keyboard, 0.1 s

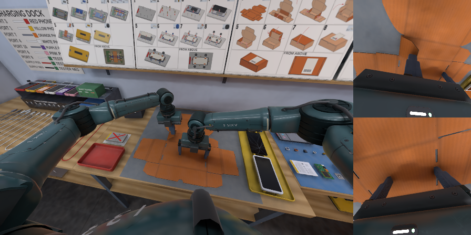R 77 496 316, 0 100 0, 98 0 -17, 110. L -19 455 422, 15 99 -2, 97 -15 -19, 0. Base. Camera 510, 0 65 76, 100 0 0

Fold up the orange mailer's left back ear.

L> a14 r2 s17 j1
